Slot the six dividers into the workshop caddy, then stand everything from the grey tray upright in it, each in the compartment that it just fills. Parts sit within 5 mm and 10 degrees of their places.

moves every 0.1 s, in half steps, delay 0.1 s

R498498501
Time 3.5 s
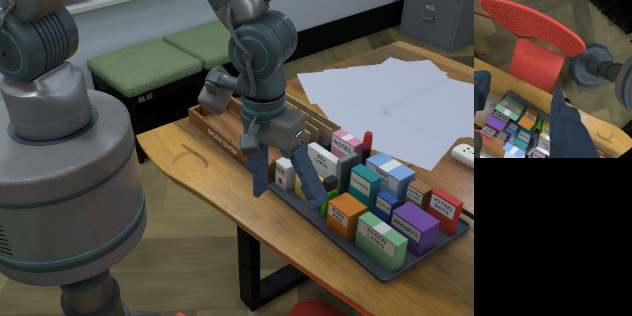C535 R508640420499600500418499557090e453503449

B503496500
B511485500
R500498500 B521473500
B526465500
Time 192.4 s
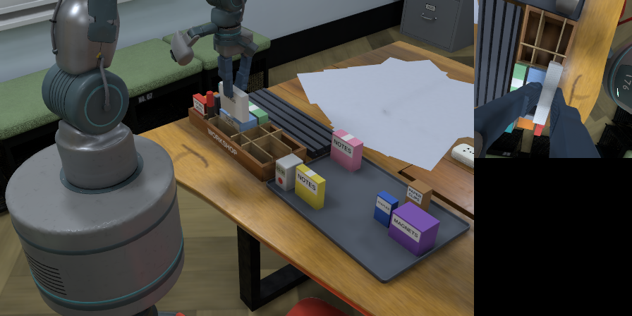C535 R490663546499600499417499444020e449525500

R471548519
R486540509
R494522502
R497508499
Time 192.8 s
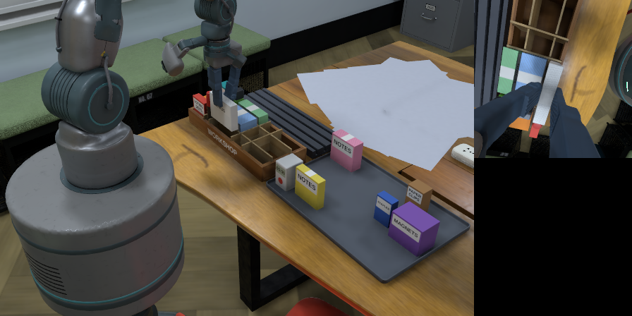C535 R484672550498600499417498444020e452528508

hold
hold
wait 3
R501498497
hold
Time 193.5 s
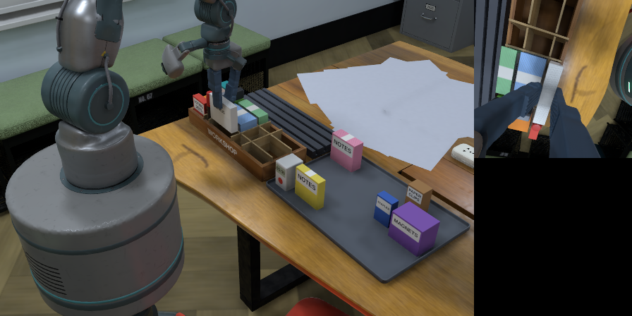C535 R484672550498600499417498444020e452529508

R499496498
hold
hold
R497500499
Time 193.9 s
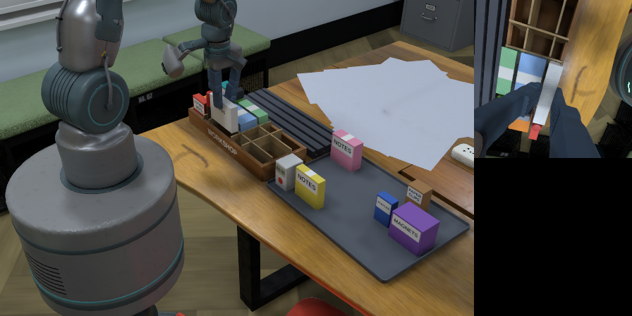C535 R484672550498600499417498444020e452529508

R497504497
R497508497
R497508499
R500508500
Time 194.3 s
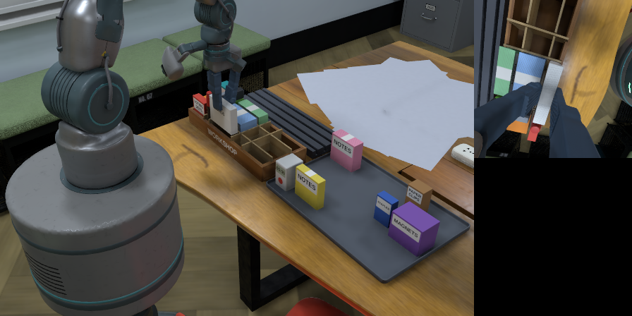C535 R484674550498600499417498444020e453529509

R501510502
R502510499
R500508500
R499508498
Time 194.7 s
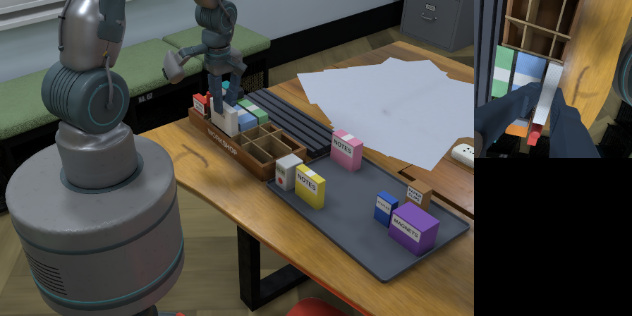C535 R484676550498600499417498444020e455530511

R497510499
R497510499
R497508499
R499506498
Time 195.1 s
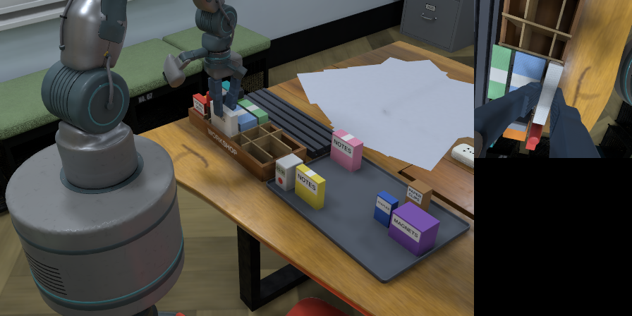C535 R484679550498600499417498444020e456532513

R499506498
R499508498
R499508498
R499508498
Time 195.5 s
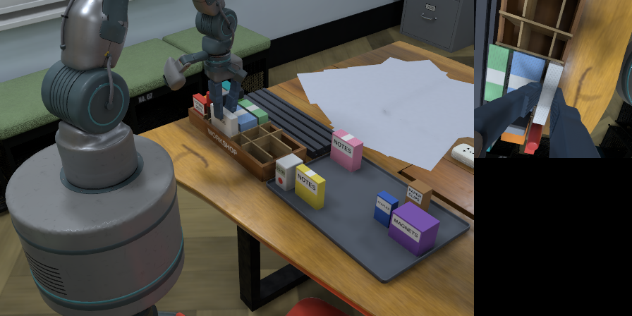C535 R484681550498600500417498444020e457532514

R499506498
R497506499
R498506501
R500506500
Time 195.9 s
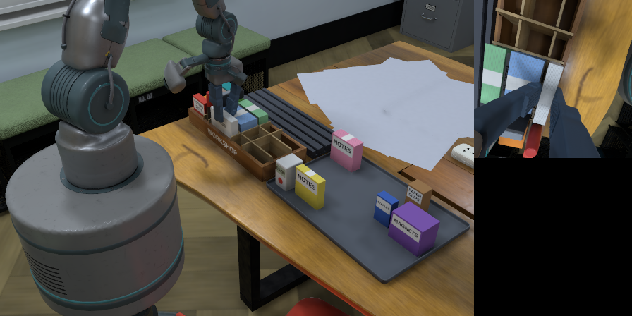C535 R484683550498600499417498444020e458533515

R500504500
hold
hold
R499496498500500500510
R499498498500500500506
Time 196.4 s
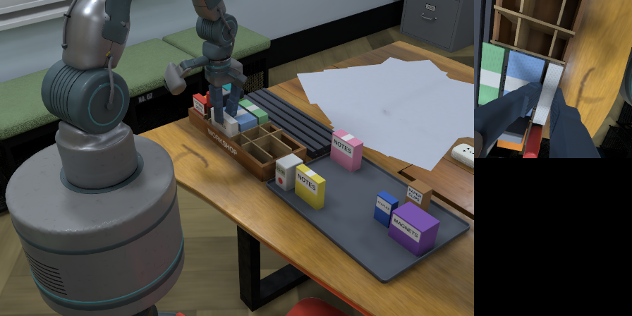C535 R484684550498600500417498444020e458534516

hold
hold
hold
hold
R497484497
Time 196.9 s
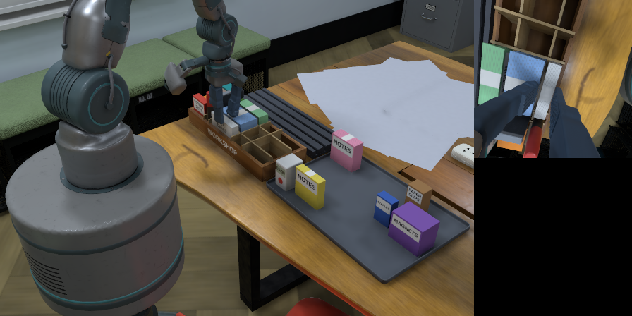C535 R484684550498600499417498444026e459534516

R497470497
R500460494
R507462489
R527472474
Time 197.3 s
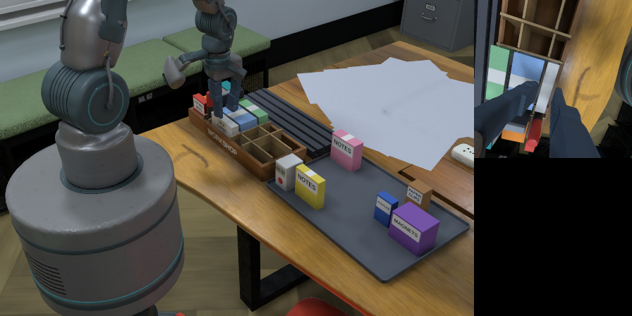C535 R484678549498600500417498444026e456532513

R547486454500500500507
R569496436
R581502423
R585502417499500498500
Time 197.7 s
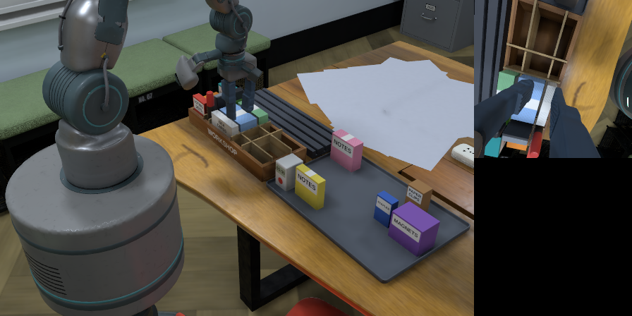C535 R495676540498600500417498444033e458530507

R587504415
R585504417
R585504417
R585502417
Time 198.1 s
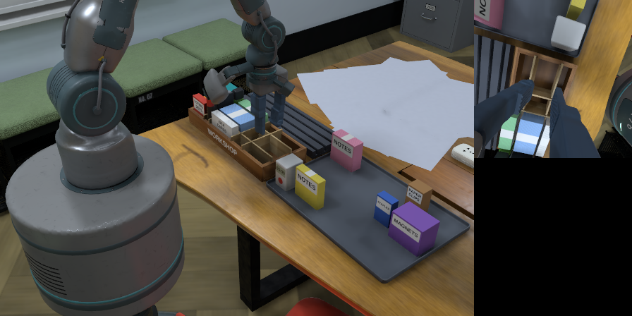C535 R513677524498600501417498444033e468532499

R587504417
R585504417
R585504417
R586502419
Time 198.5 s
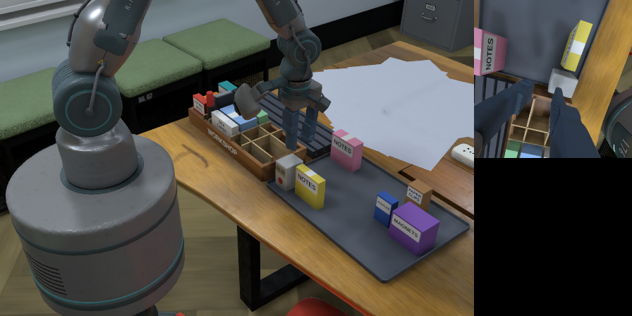C535 R533678505497600501417498444033e480536489

R586502419
R584504418
R585504417499502496500
R585504417
